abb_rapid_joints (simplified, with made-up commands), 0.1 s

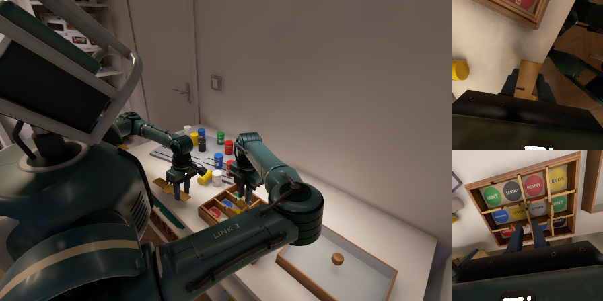R joints 95 6 -99 82 -84 82 -121, 460 37 971, 0 0 -100, 26 -97 0, 20. L joints 55 62 -69 134 77 -93 3, 294 213 906, -10 -4 -99, -91 -40 11, 37. Torso joints 418. Base. Camera 127 -414 1500, 42 74 -53, 88 -48 2
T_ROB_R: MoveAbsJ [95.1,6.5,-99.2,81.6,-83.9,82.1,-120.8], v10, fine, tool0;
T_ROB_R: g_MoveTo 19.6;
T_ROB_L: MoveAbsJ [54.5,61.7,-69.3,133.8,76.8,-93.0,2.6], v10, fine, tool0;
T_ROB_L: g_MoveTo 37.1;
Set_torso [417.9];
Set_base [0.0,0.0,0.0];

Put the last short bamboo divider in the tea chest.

T_ROB_R: MoveAbsJ [99.8,5.9,-95.4,81.4,-79.8,87.2,-120.4], v400, fine, tool0;
T_ROB_R: g_MoveTo 31.6;
T_ROB_L: MoveAbsJ [56.2,61.4,-66.0,128.6,86.5,-94.1,4.0], v300, fine, tool0;
T_ROB_L: g_MoveTo 27.6;
Set_base [-0.3,0.1,0.0];
